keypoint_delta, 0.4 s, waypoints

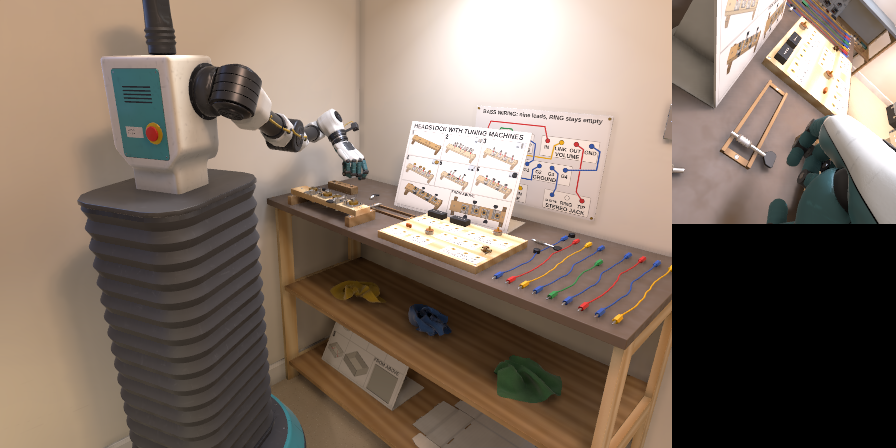R 59 413 1565, 1 100 0, 66 -1 -75, 21, tips 17 22 106, 17 72 107, 6 43 74, -10 40 66, -21 39 59. Base. Camera 510, -1 35 94, 100 2 0

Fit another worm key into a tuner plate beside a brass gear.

R535548440497500504502500497t500500500i500500500m500500500r500500500l500500500 B500500500
